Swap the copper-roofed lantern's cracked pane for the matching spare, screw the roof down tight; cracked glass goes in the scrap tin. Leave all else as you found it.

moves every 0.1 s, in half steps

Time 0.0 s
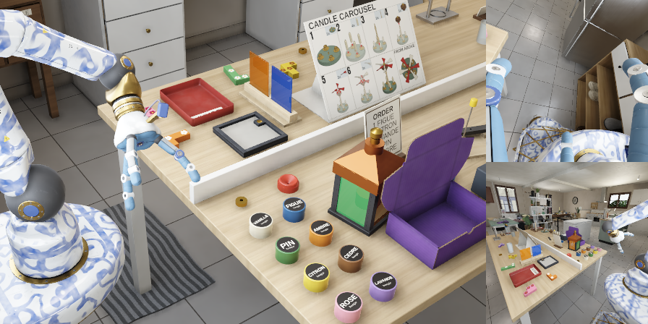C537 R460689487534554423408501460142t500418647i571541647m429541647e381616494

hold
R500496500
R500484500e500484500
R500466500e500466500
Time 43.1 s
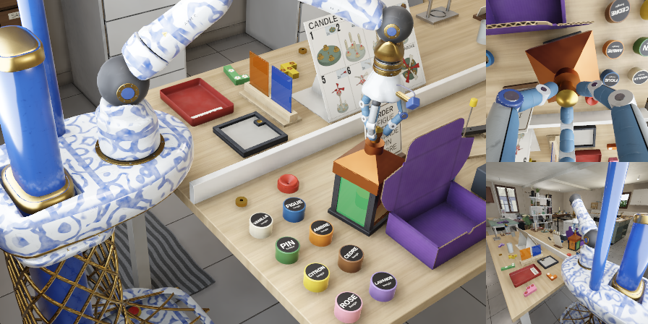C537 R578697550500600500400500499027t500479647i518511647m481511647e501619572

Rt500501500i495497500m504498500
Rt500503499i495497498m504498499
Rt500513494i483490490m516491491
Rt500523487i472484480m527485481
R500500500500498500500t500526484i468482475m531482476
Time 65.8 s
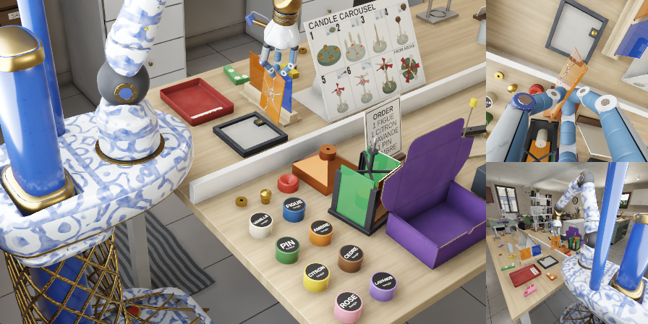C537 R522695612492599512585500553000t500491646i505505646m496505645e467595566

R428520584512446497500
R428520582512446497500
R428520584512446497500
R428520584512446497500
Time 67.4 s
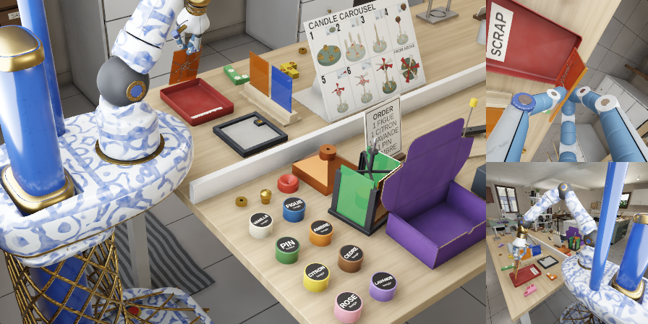C537 R463715680481594527450467580000t500491646i505505646m496505645e475608595

R493518511506484497500
R498506502
hold
hold
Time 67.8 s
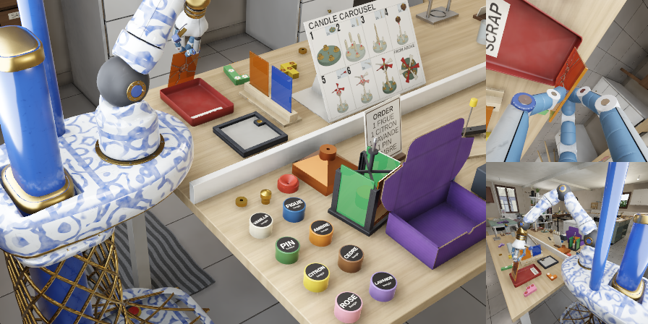C537 R462717681480594528446466577000t500491646i505505646m496505645e477610597

hold
hold
R502498498
hold
R502498500
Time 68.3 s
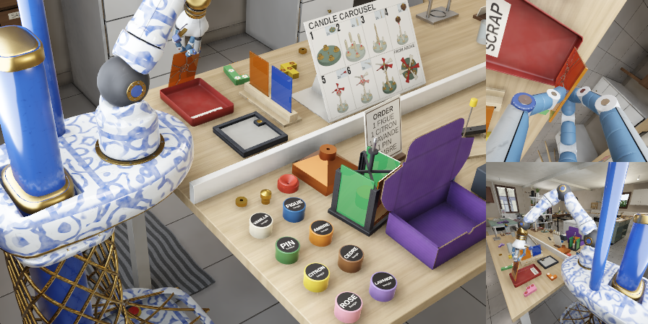C537 R463717680480594528447466577000t500491646i505505646m496505645e477610597

hold
hold
R498514498500498500500
R496530498
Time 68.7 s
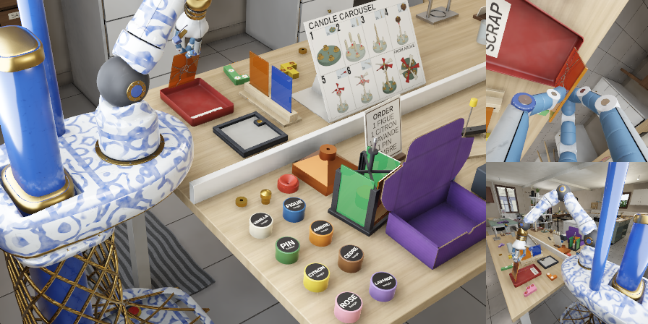C537 R463719680480594528446466577000t500491646i505505646m496505645e477611598

R496536500500498500500
R498530500500498500500
R498516500
hold
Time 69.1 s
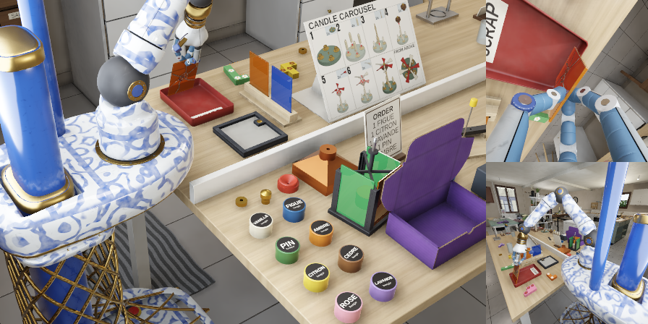C537 R462724681480594528445466576000t500491646i505505646m496505645e479614601

hold
hold
R500500500t500516491i481488486m519488486
R500502500t500499500i499500500m501500500
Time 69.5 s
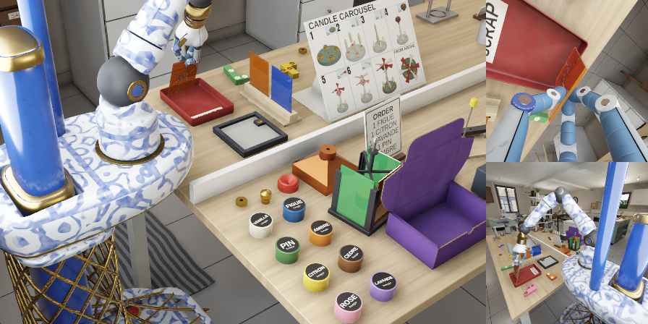C537 R462724681480594528445466576000t500491646i505505646m495505646e478614601

Ri501500500m499500500
Rt500499499i501501499m499500499
Rt500499499i501500499m499500499
Rt500499499i501501499m499501499
Rt500492500i507504500m492504500
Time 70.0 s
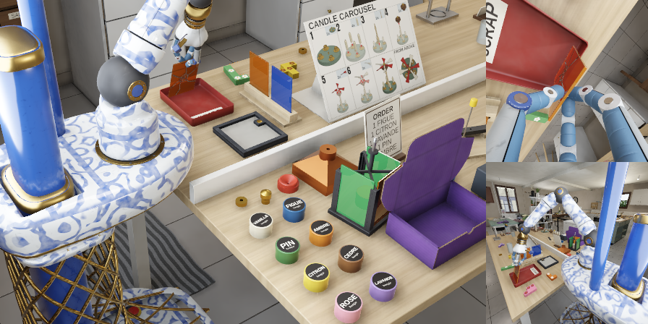C537 R462724681480594528445466576006t500487646i508506646m493506646e479614601

Rt500485500i513506500m487506501
Rt500483500i516508501m483508501
R502502498t500484500i517509501m483508501
R504518498t500491500
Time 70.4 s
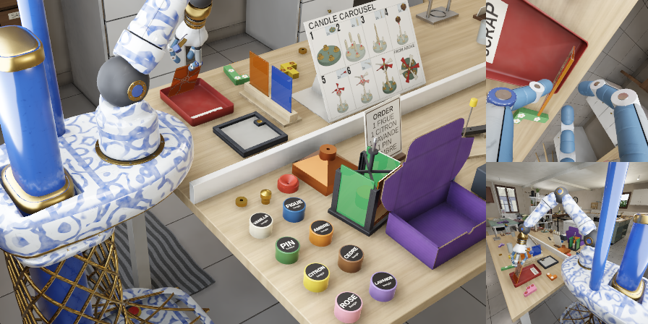C537 R462724681480594528445466576041t500468647i524514647m477514646e479614601

R510536497i507503500
R517550486t500499500m497502500
R523552470
R523554466
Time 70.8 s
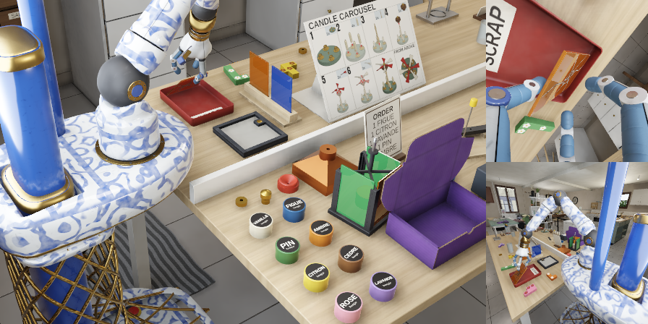C537 R466734677480594528445466576054t500464647i530517647m470517647e483618602

R521556470
R514552479
R510546483
R510538483
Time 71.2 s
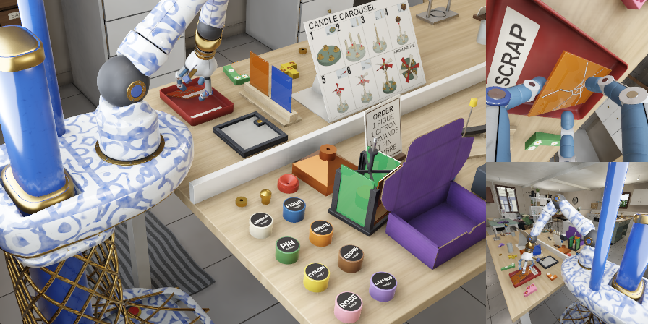C537 R469745673480594528445465576055t500463647i530517647m470518647e487623604

R512530481
R516518477
R518508478
R512502483
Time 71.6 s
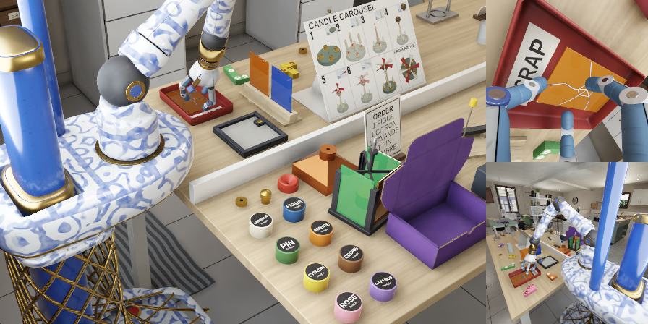C537 R472750668480594528445465576055t500464647i530517647m470518647e490625603

Rt500501500
hold
Rt500501500
R502496500
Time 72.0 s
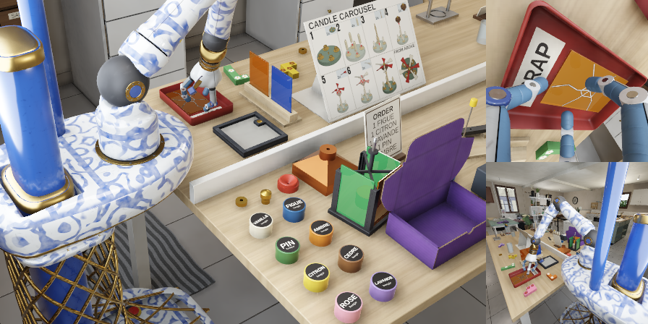C537 R473750667480594528445466576054t500464647i530517647m470518647e490625602

R507476493
R509450485498502500500
R511428485494514501500
R509414489489528505500
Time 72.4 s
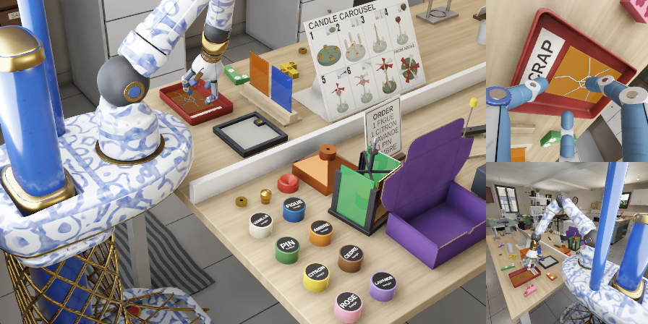C537 R475740665481594527449467579054t500465647i530517647m470518647e488619597

R508412497483542506500
R512416503479552506500
R527430515479558506500
R544442524482560504500
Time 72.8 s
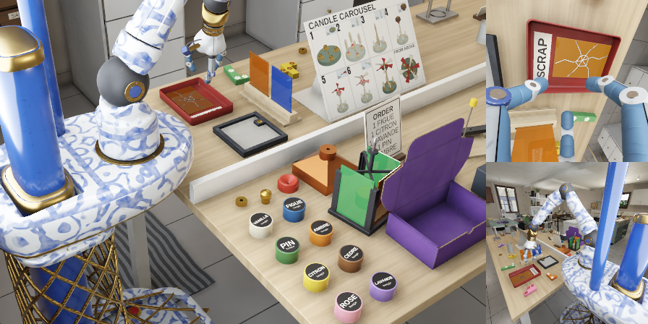C537 R478723665486597521482477596054t500465647i530517647m470518647e477608593

R561458532482558504500
R573468539482558502500
R578474542482558500500
R581474540484558498500
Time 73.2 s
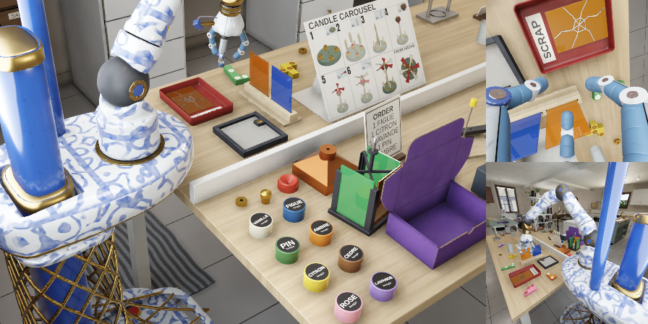C537 R492715673491599512525490596054t500465647i530517647m470518647e475611600

R581474540486558497500
R581474540486560497500
R577476539486560495500
R571482537489558493500
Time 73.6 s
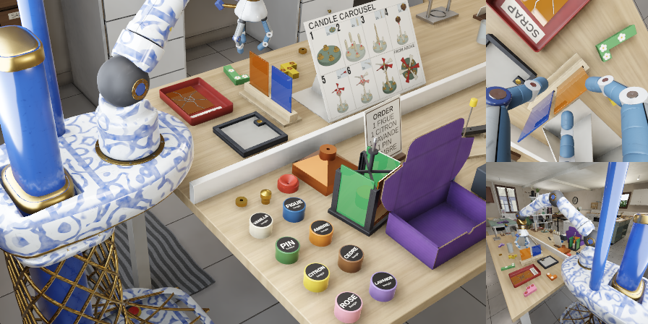C537 R509709681496600504564499577054t500465647i530517647m470518647e477620610

R550500525493546493500
R525514512495532493500
R508514505496518496500
hold
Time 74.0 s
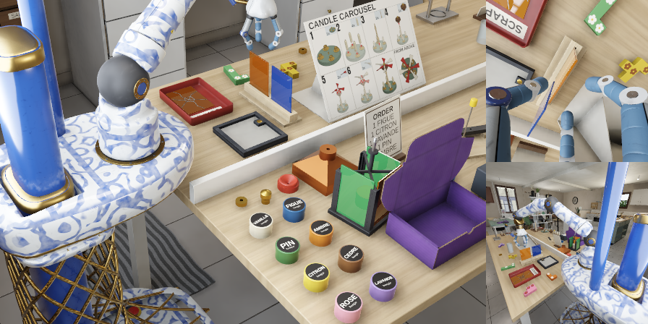C537 R516711684500600499582500558054t500465647i530517647m470518647e478628616

hold
hold
R502516496t500505500i495498500m504497500
R505532494
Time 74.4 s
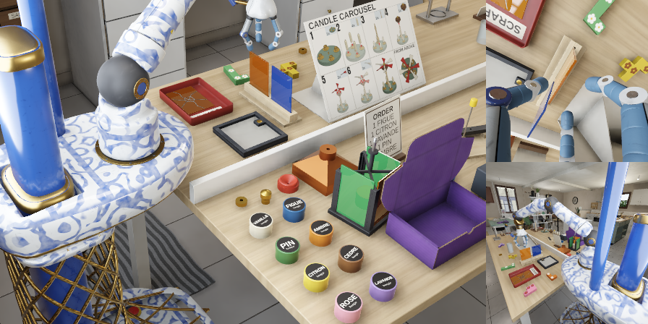C537 R516712684500600500582500558052t500466647i530517647m471517647e478628616

R505542492t500505500i495497500m504497500
R503542492500498500500t500505500i495497500m505497500
R501534494t500505500i495497500
R496526496t500505500i495497500m505498500
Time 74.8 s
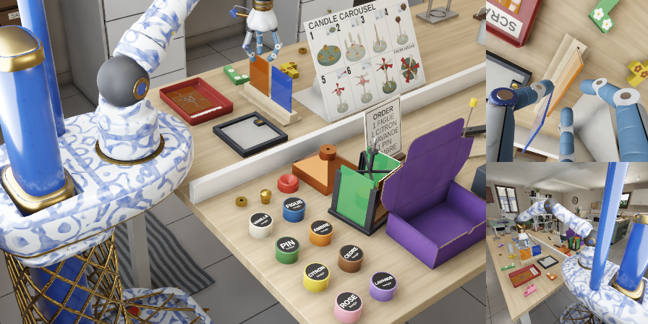C537 R517721683500600499581500558038t500473647i523513647m476514647e479630617

R496514498t500505500i495497500m505497500
Rt500505500i495497500m505497500
Rt500505500i495497500m505497500
Rt500505500i495497500m505497500
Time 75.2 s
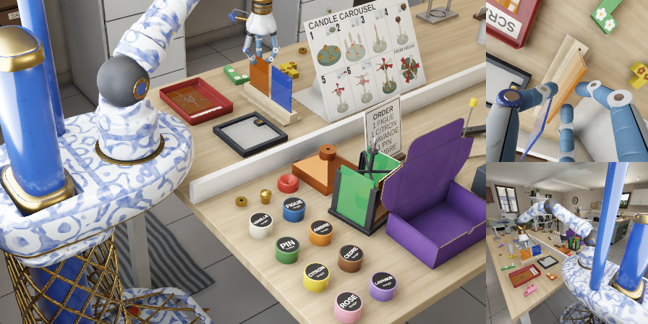C537 R517722682500600500581500558025t500479647i517510647m482511647e479630617

Rt500505500i495497500m505497500
Rt500505500i495497500m505497500
Rt500505500i495497500m505497500
Rt500505500i495497500m505497500
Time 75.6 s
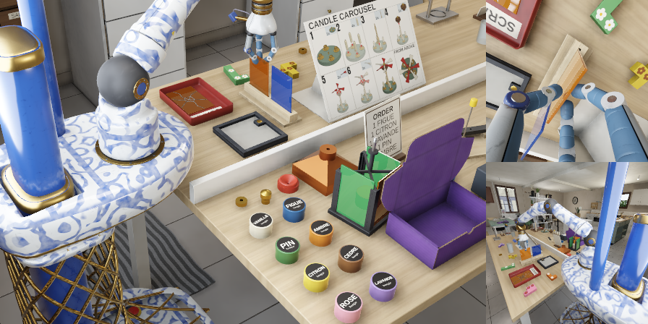C537 R517722682500600500581500558012t500485647i512507647m487507647e479630617

Rt500505500i494497500m505497500
Rt500505500i494497500m505497500
Rt500502499i497498498m502499499
Rt500512493i486490489m514491490
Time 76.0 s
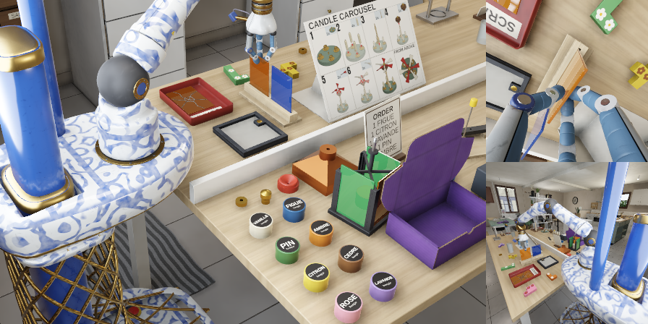C537 R517722682500600500581500558005t500488648i507506648m491506648e479630617

Rt500523485i474483477m526484477
Rt500530478i466479465m534480466
Ri468480467m532481468
Ri468480467
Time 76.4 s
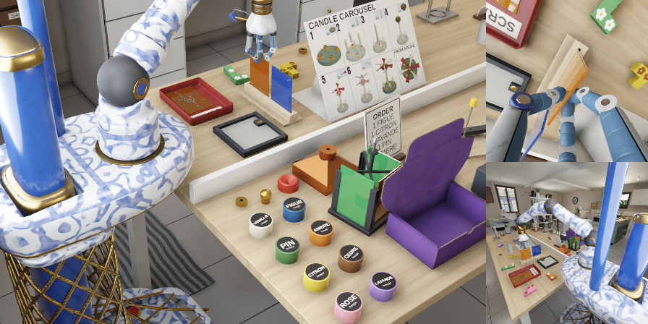C537 R517723682500600500581500558000t500491646i505504645m495504645e479631617

Rt500528480
hold
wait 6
R500484500
R500466500
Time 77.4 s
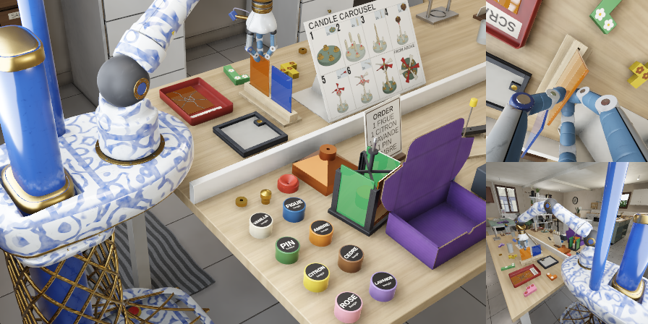C537 R517720683500600500581500558000t500491645i504505645m495505645e479630617

R500442500500504500500
R500424500500508500500
R500406500500514500500
R502394498500520500500
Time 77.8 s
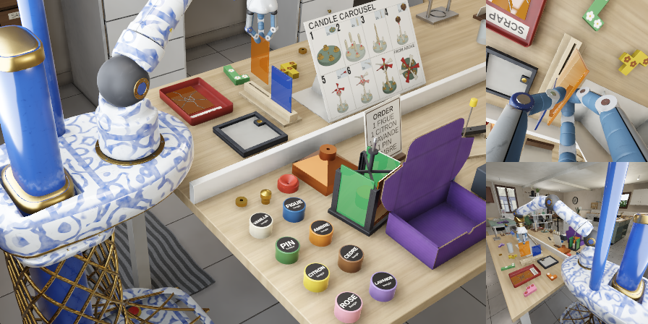C537 R517703683500600500585500552000t500491645i504505645m495505645e477625614

R502388498500524500500
R503388494500524502500
R508394483500526502500
R516402463500530500500
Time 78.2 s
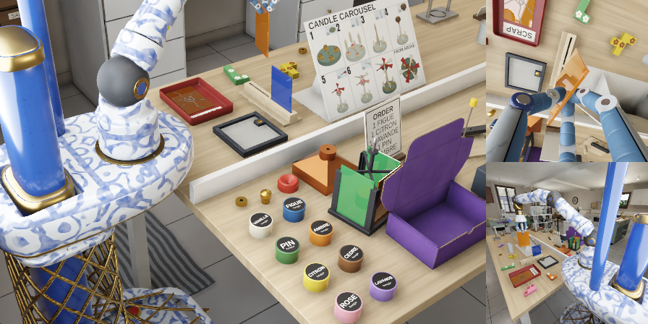C537 R518680680500600500594500535000t500491645i504505645m495505645e475621612

R526420438500530500500
R534440417498530500500
R541466403498528500500
R544486400500524500500
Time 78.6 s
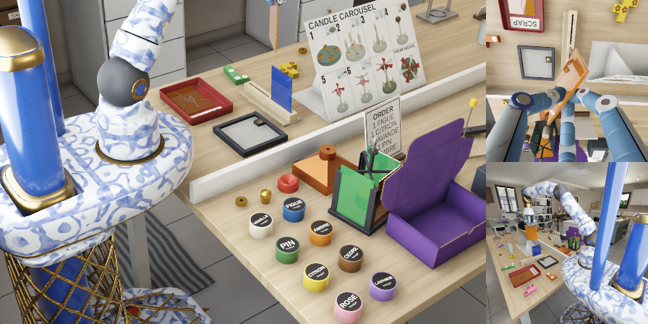C537 R526670662500600500599499514000t500491645i504505645m495505645e474611601

R542496398500522502500
R542498396498524502500
R542498396498524500500
R544498396498522500500
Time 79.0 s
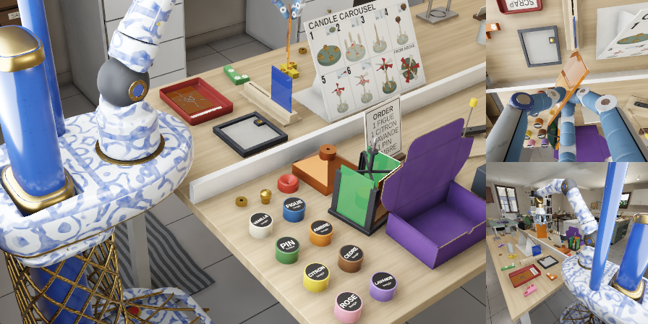C537 R535670640500600500600500497000t500491645i504505645m495505645e472604589

R544498396500522500500
R544498398500524500500
R542498398498522500500
R542498398498522500500
